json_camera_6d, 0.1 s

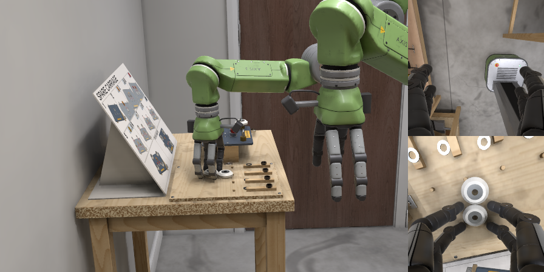R 16 90 1358, 5 95 30, -28 30 -91, 33, tips 18 -25 147, 18 25 147, -18 24 147, -18 -25 147. L 219 63 857, 5 95 30, 1 -30 95, 126, tips 18 74 147, 18 -74 147, -18 -74 147, -18 74 147. Base. Camera 1336, -5 -95 -30
{"right": {"position": [0.016, 0.090, 1.358], "rotation": [0.958, 0.038, -0.284, -0.282, 0.303, -0.910], "gripper": 0.033, "thumb": [0.018, -0.025, 0.147], "index": [0.018, 0.025, 0.147], "middle": [-0.018, 0.024, 0.147], "ring": [-0.018, -0.025, 0.147]}, "left": {"position": [0.219, 0.063, 0.857], "rotation": [-0.999, 0.046, 0.021, 0.006, -0.299, 0.954], "gripper": 0.126, "thumb": [0.018, 0.074, 0.147], "index": [0.018, -0.074, 0.147], "middle": [-0.018, -0.074, 0.147], "ring": [-0.018, 0.074, 0.147]}, "base": [0.000, 0.000, 0.000]}

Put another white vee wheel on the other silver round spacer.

{"right": {"position": [0.016, 0.091, 1.359], "rotation": [0.958, 0.038, -0.285, -0.283, 0.304, -0.910], "gripper": 0.031, "thumb": [0.018, -0.022, 0.147], "index": [0.018, 0.022, 0.147], "middle": [-0.018, 0.022, 0.147], "ring": [-0.018, -0.022, 0.147]}, "left": {"position": [0.219, 0.063, 0.857], "rotation": [-0.999, 0.045, 0.021, 0.006, -0.298, 0.955], "gripper": 0.126, "thumb": [0.018, 0.074, 0.147], "index": [0.018, -0.074, 0.147], "middle": [-0.018, -0.074, 0.147], "ring": [-0.018, 0.074, 0.147]}, "base": [0.000, 0.000, 0.000]}
